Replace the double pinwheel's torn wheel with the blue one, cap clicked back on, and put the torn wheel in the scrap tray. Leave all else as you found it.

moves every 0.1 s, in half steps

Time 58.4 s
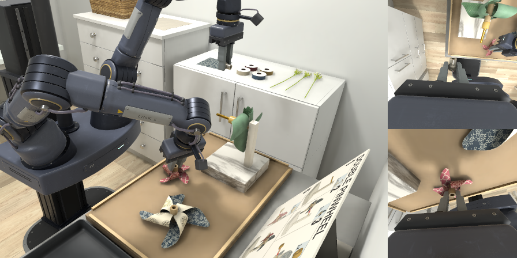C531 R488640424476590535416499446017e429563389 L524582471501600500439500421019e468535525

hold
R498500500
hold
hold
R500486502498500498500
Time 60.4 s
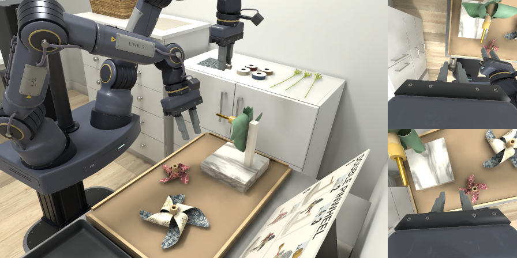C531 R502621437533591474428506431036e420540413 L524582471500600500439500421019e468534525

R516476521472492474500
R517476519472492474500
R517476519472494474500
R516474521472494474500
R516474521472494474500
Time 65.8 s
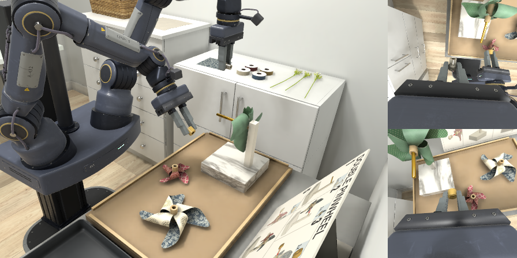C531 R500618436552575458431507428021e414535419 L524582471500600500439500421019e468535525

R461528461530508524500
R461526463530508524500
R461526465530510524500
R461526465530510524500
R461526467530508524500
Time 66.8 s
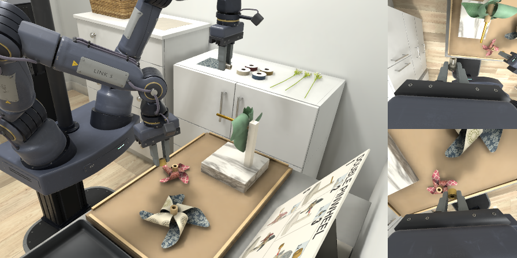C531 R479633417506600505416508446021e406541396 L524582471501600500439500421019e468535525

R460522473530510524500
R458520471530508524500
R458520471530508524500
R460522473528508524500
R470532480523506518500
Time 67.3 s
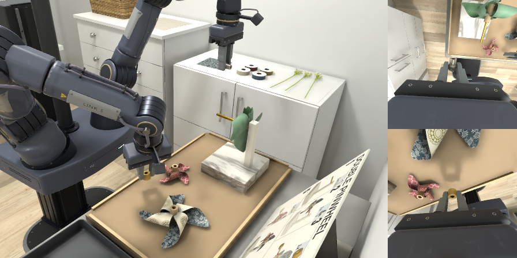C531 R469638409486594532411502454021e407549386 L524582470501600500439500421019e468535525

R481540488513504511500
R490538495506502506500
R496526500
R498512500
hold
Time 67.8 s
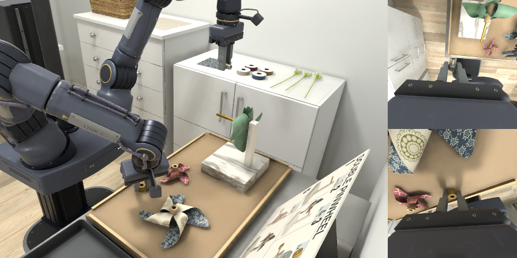C531 R467646408481591538410500456021e410554382 L524582470501600500439500421019e468535525

R498500500
hold
R498500502500500500515
hold
hold
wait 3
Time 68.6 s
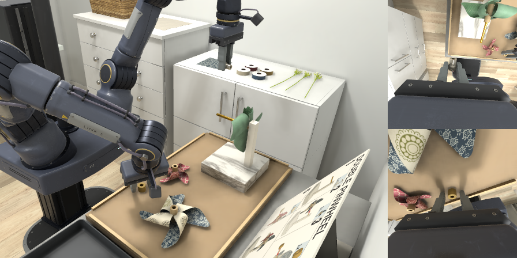C531 R466646408481591538410500456036e409554382 L524582470501600500439500421019e468535525

R500494500
R500474502500500498500
R504454504496500496500
R517448515487496489500
R532454525477494482500
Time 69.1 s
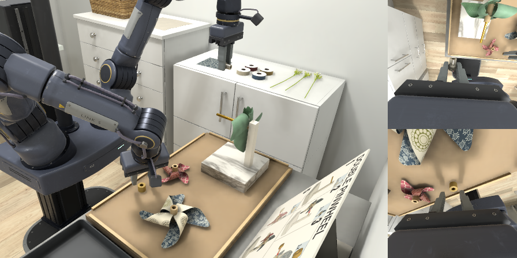C531 R468639409484593535411502455036e407550385 L524582470501600500439500421019e468535525

R540458531472492478500
R542462531470492476500
R540466531470490476500e499476536
R539468533470490476500
R538470533470492476500
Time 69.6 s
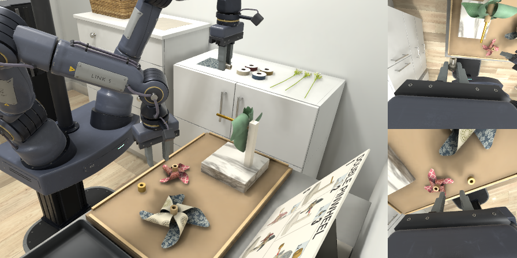C531 R479630417503600508416507447036e406542395 L524582470501600500439500421019e468535525

R538472533470492476500
R538474533470492476500
R538476533470492476500
R536474533470492476500
R536474533470490476500
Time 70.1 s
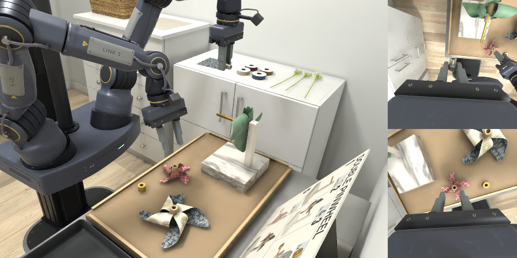C531 R489623425525595483422510439036e408537406 L524582471501600500439500421019e468535525

R535476535470490476500
R535476535470492476500
R533476535472492476500
R533476535470492476500
R533476535470492476500
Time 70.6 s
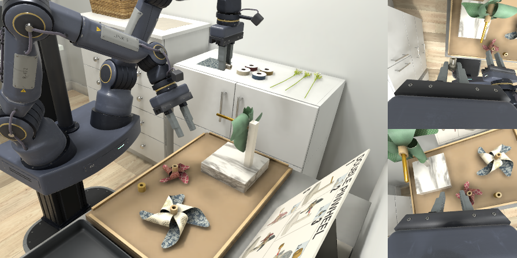C531 R497618434544582464428509431036e412535418 L524582471500600500439500421019e468535525

R533474537470490476500e529504544
R533474537470490476500
R533474537470492476500
R533474537470492476500
R531474535472492476500
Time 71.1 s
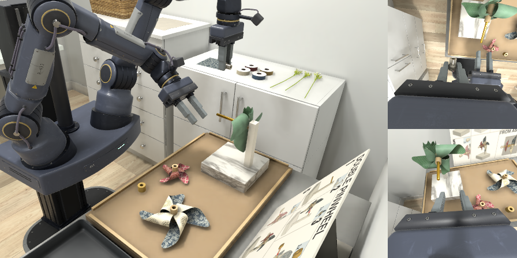C531 R507611444565556448436503423036e419536431 L524582471500600500439500421019e468535525

R532480523476492480500
R532486507483494487500
R518492497492498493500
hold
hold
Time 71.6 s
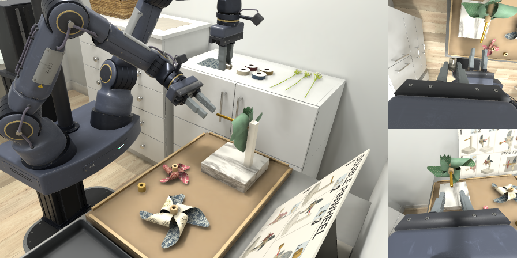C531 R514608447572542445439500421036e423538437 L524582471500600500439500421019e468535525

hold
hold
R517498485
R536498471
R551498458
R554498454
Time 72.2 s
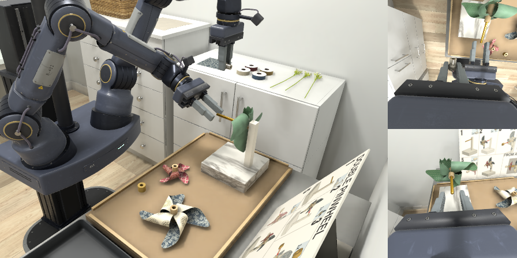C531 R519608443572542445439500421036e426540435 L524582471501600500439500421019e468535525

R552498456
R545498463
R532498472
R522498478
R511498489
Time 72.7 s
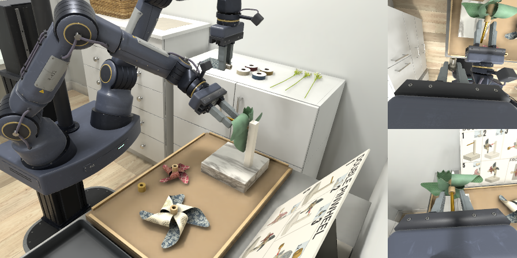C531 R531608433572542445439500421036e430543432 L524582471500600500439500421019e468535525

hold
hold
hold
hold
R498498500500500500464
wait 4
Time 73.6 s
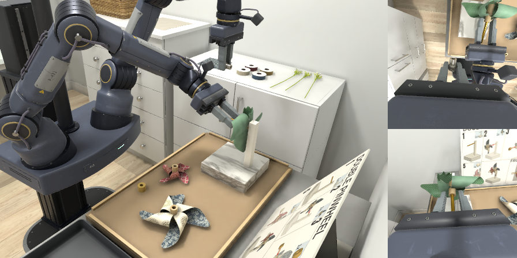C531 R532608433572542445439500421023e431544432 L524582471500600500439500421019e468535525

hold
hold
hold
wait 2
R479498514
R459498531
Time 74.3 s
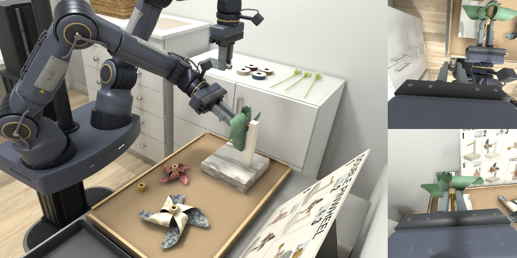C531 R530608435572542445439500421017e430543432 L524582471500600500439500421019e468535525

R444498544
R440498545
R436498547
R438500545
R438500547
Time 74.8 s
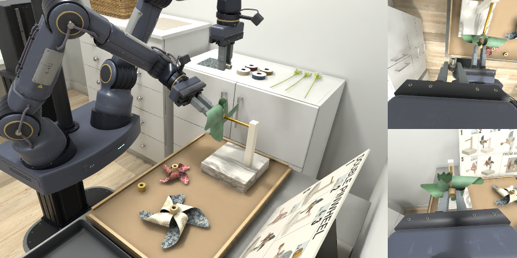C531 R516608445572542445439500421017e424539436 L524582471500600500439500421019e468535525

R436500543
R432500521506504502500e474484494
R427504490516508505500
R425508454525514510500
R427508428531518512500
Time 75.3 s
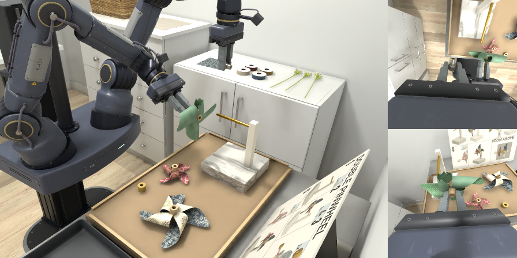C531 R498609447568550446435505424016e415534433 L524582471500600500439500421019e468535525

R427508414533518515500
R429510414533518515500
R430510416533518513500
R430508416533520513500
R429508414533520513500
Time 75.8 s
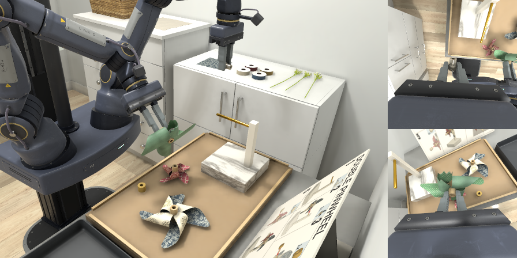C531 R479612423550574456421518441016e393529416 L524582471500600500439500421019e468535525

R432510416533518513500
R434512417533518515500
R440510417533518515500
R443512413533518513500
R447512414533518513500
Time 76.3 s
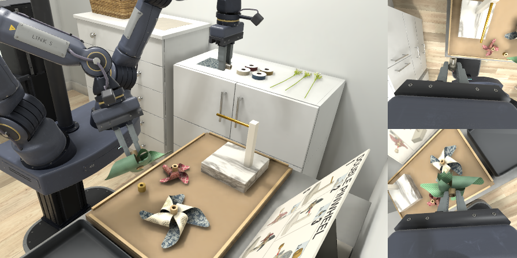C531 R463615400535590474411523461016e373530410 L524582470500600500439500421019e468535525

R450514416531518512500
R453514414531518512500
R457514412533518513500
R459516408533518515500
R465518411533518515500
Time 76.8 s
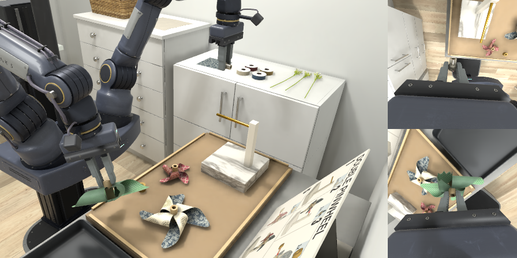C531 R453619377520598497403520483016e373531407 L524582470501600500439500421019e468535525

R465518411533518513500
R467518409533518513500
R467516411531518512500
R469516411531518512500
R467516409531518512500
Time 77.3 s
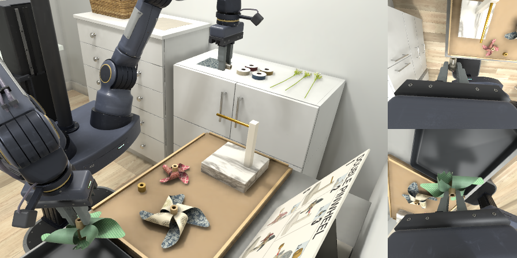C531 R445624353511596524401510504016e386538394 L524582470501600500439500421019e468535525

R469518411531516512500
R471520415531516512500
R479536440521512510500
R488554469512506505500
R495560490
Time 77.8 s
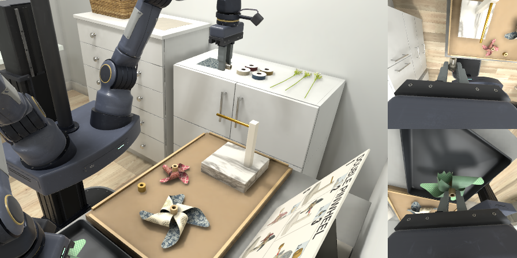C531 R439632337506591542401500515016e397554377 L524582470501600500439500421019e468535525

R498554500500502500500
R500540502
R500528502
R500512502
hold
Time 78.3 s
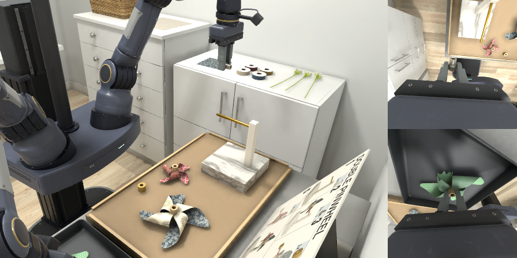C531 R439641337507591542401500515016e398557374 L524582470501600500439500421019e468535525

hold
R500500502500500500519
hold
hold
hold
hold
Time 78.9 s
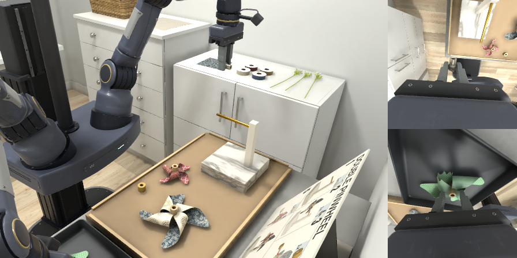C531 R439642337507591542401500516035e398557374 L524582470501600500439500421019e468535525

hold
R500486504
R502464504
R517452517500496500500
R543454540500492500500
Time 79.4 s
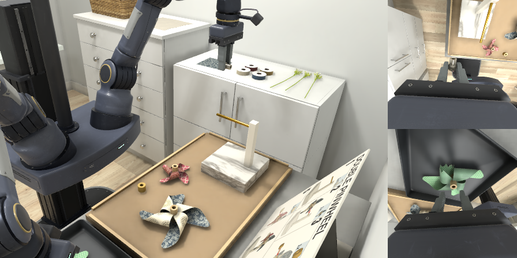C531 R441636338506591542401500515035e398555376 L524582470501600500439500421019e468535525

R568464560500490500500
R579468570500490500500
R579474572500488500500
R581476573500486500500
R581480571500482500500
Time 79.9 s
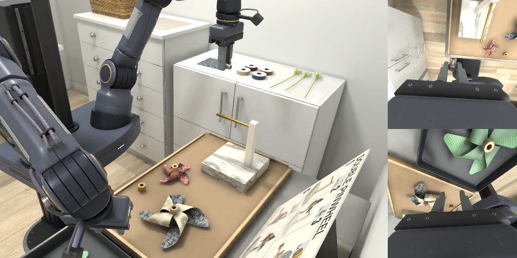C531 R462628357501591542400500503035e405551382 L524582470501600500439500421019e468535525

R579484568500480500500
R581490571500476500500
R579494568500474498500
R577498566500472498500
R573500562500470500500
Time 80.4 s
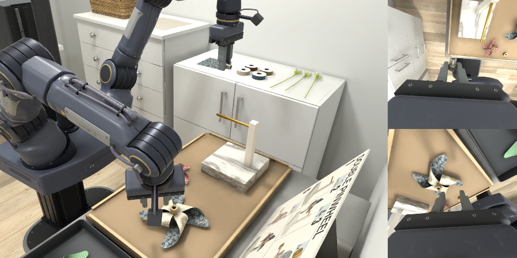C531 R483626374491591541402500480035e419555388 L524582470501600500439500421019e468535525

R560508551500474500500
R538518533500484500500
R515520513500494498500
R504512504
hold
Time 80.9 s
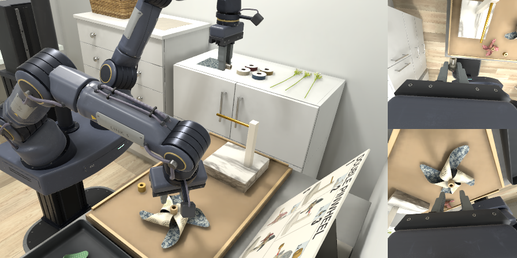C531 R490630380487591540405500470035e428560390 L524582470501600500439500421019e468535525

R498498500500500500500
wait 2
R500516502
R500534502
R500540500
R500532500
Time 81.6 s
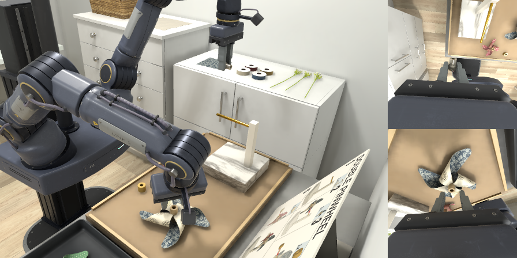C531 R490634380487591540405500470035e429562389 L524582470501600500439500421019e468535525

R498518502
hold
R498498500
hold
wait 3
R500498504
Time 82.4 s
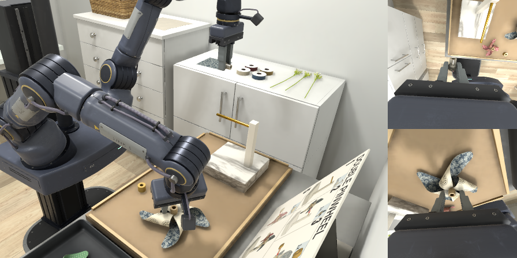C531 R490638380487591540405500470035e429563389 L524582470501600500439500421019e468535525

hold
hold
hold
R498498502498500500465
hold
R498498500500500500500
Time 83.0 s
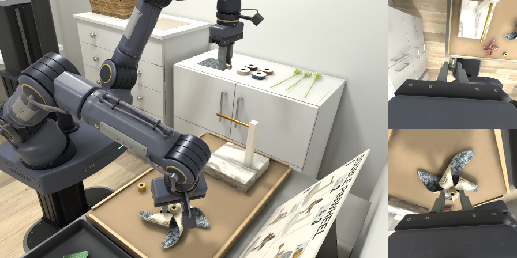C531 R490638381487591540405500470035e429562389 L524582470501600500439500421019e468535525

hold
hold
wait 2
R498498502
hold
hold
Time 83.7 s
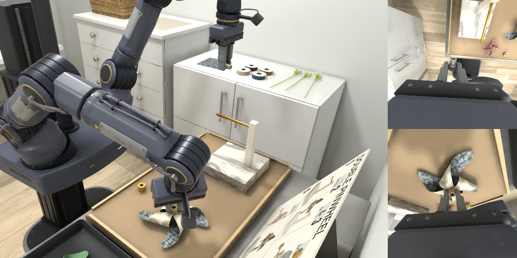C531 R490638381487591540405500470016e429562389 L524582470501600500439500421019e468535525

R498474502
R498450502496498498500
R499428508487496491500e475460516
R499424518479492486500
R494434546473490482500
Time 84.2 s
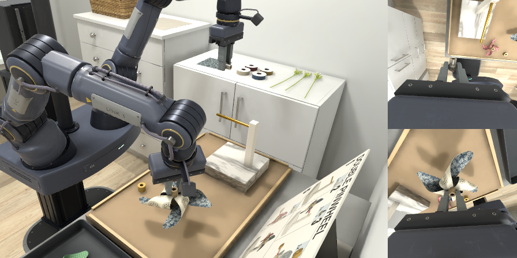C531 R490623383492595530406503466016e424554393 L524582470500600500439500421019e468535525

R490458573472490480500
R487472593470488478500
R486476601470488480500
R486478601470490480500
R488478599470490480500
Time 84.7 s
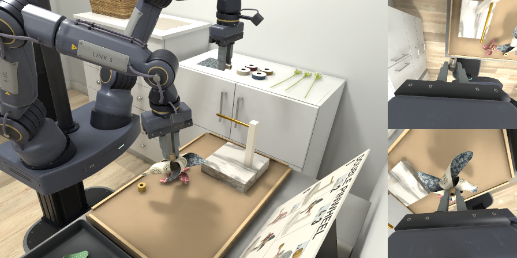C531 R487617405508600505411509456016e408536408 L524582471500600500439500421019e468535525

R490480596472488480500
R494482596472488480500
R497484588472490480500
R501484582470490480500
R506486579470488478500
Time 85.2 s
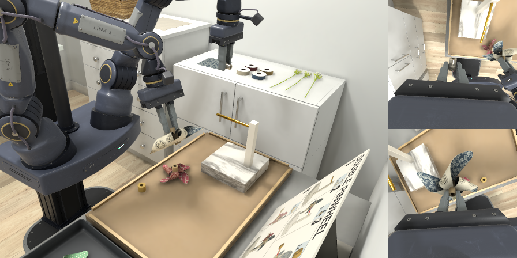C531 R487612431529593478419512443016e400530420 L524582471500600500439500421019e468535525

R510488575472488480500
R513490569472490480500
R517490566470490480500
R519492562470488478500
R521492558470488478500
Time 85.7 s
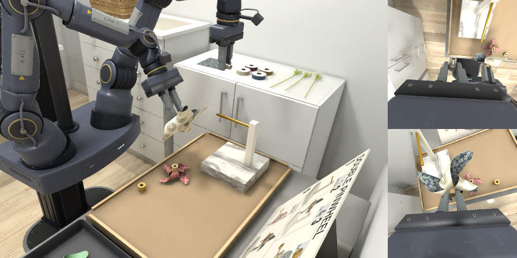C531 R491610448549577460427510432016e402529435 L524582471500600500439500421019e468535525

R524492552470488478500
R526492546470490480500
R529492536470490480500
R536490521470488478500
R543490493472488480500
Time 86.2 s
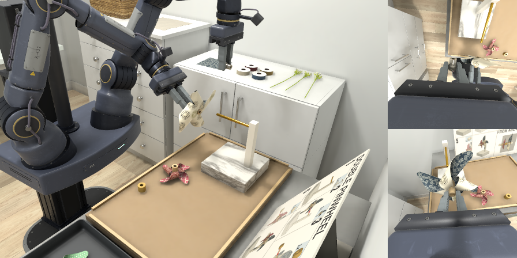C531 R500608457566554447436504423016e407532451 L524582471500600500439500421019e468535525

R548492472473490482500
R543494465483494489500
R532496472492498493500
R517498483
hold
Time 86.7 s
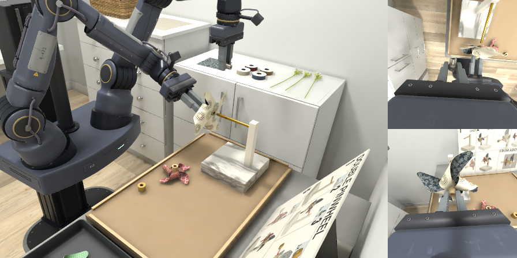C531 R509608451571543445439500421016e412534455 L524582471500600500439500421019e468535525

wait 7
R496498498
hold
hold
hold
R504500494498500500500
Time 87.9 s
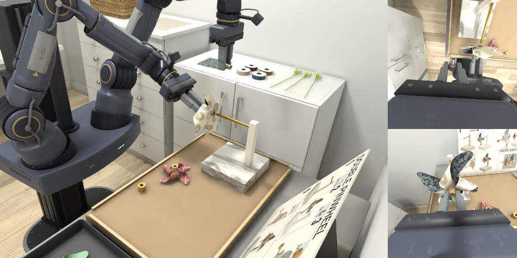C531 R508608451571543445439500421016e411534455 L524582471500600500439500421019e468535525

R511500489498500498500
R513500485498500498500
R515498485
R524498480
R532498472
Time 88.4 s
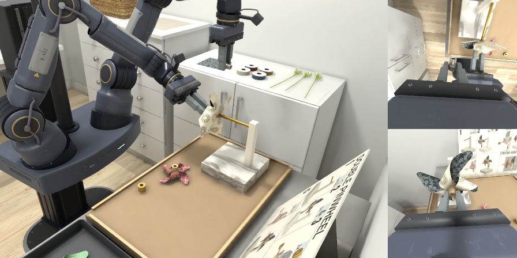C531 R513608447572542444439500421016e414535454 L524582471501600500439500421019e468535525

R541498465
R547498460
R552498456
R549498458
R541498465
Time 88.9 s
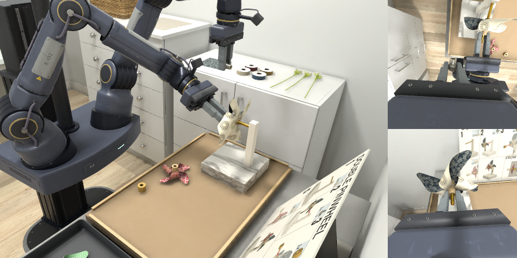C531 R526608437571542444438500421016e422539451 L524582471501600500439500421019e468535525

R530498472
R522498480
R515498487
R507498492
hold
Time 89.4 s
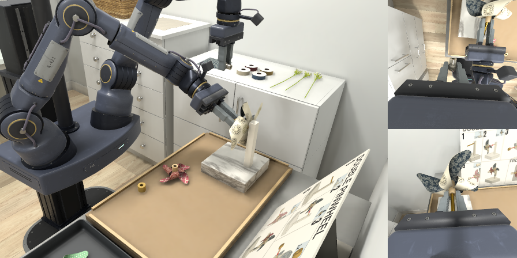C531 R532608433572542444439500421016e426541449 L524582471500600500439500421019e468535525

hold
R498498498500500500520
hold
hold
hold
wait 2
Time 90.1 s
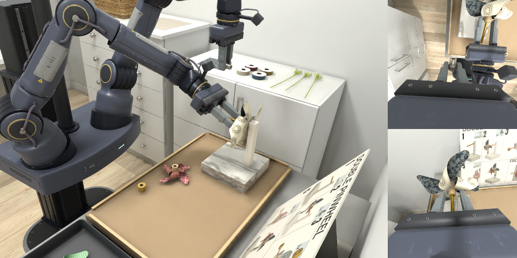C531 R532608433572542444439500421036e426541449 L524582471500600500439500421019e468535525

R485500509
R466500523
R444500544508502505500
R423502560517504513500
R413506561524508520500
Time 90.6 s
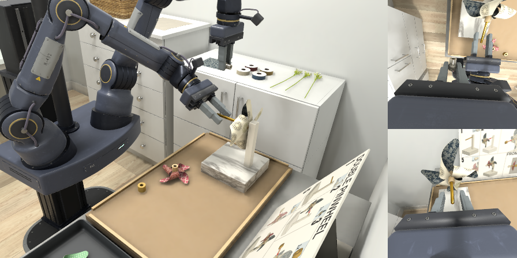C531 R522608441569548446438501422036e419537450 L524582471500600500439500421019e468535525

R410512551528510522500
R416522527530510524500
R422534494532508525500
R435538465532508525500
R442538451532510525500
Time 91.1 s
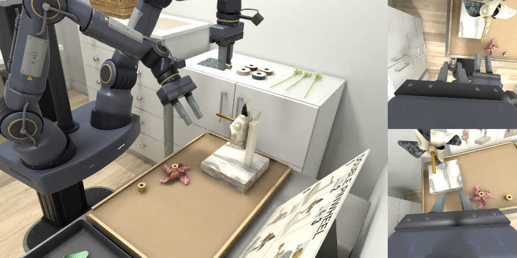C531 R502615444553573457431507428036e410532439 L524582471500600500439500421019e468535525

R452532452530510524500
R454530452532508527500
R455526454532508525500
R455524456532510525500
R459522461530510524500
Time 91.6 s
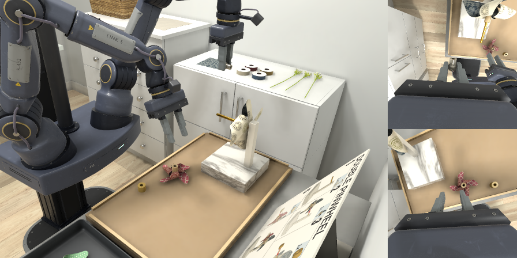C531 R490623432531592477423510436036e406531423 L524582471500600500439500421019e468535525

R459522459530508524500
R459522461530508524500
R457522460530510524500
R457520460530510524500
R459518461530508524500
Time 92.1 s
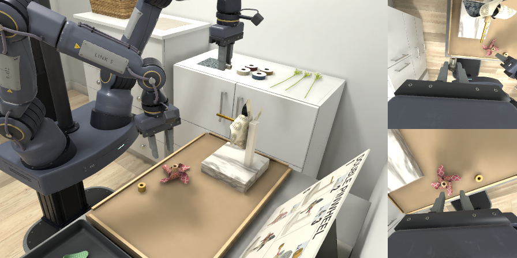C531 R480629421509600501416508446036e405534410 L524582471501600500439500421019e468535525

R459518461530508524500
R459518461530508524500
R457518460532510525500
R461516463530510524500e514530451
R465520465526508522500
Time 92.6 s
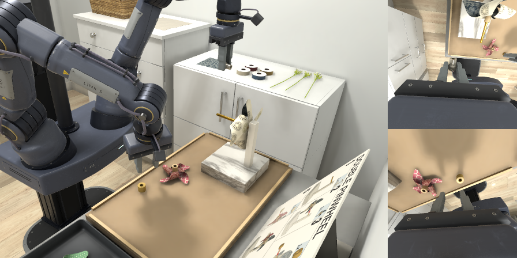C531 R470633411488595529411503454036e408540399 L524582471501600500439500421019e468535525

R474528476519504516500
R485526489511502509500
hold
hold
R498498500
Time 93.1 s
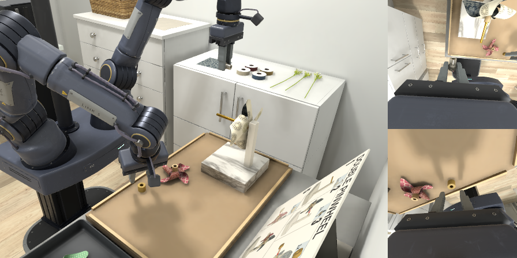C531 R466638408482591538410500456036e410544394 L524582470501600500439500421019e468535525

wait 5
R500498502
hold
hold
hold
R500518502
